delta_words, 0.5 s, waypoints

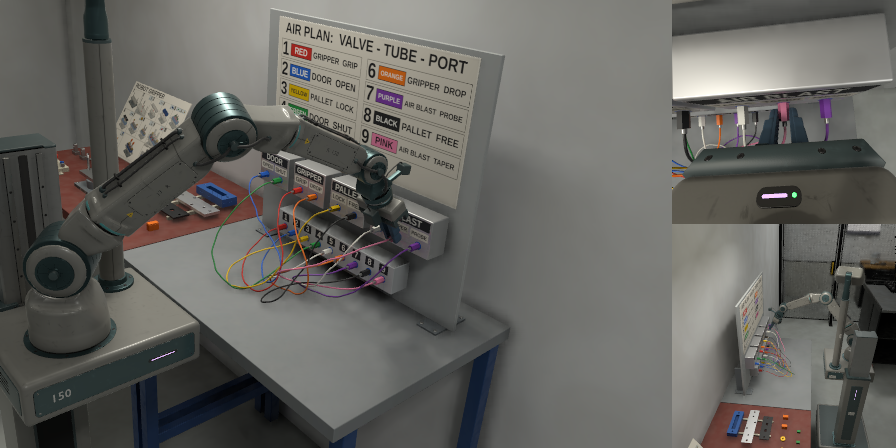R 182 613 1370, 37 86 34, 68 0 -73, 15. Base. Camera 1686, 3 40 92, 100 -8 0

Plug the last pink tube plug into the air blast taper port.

R left 1 up 1 open 11 B500500500
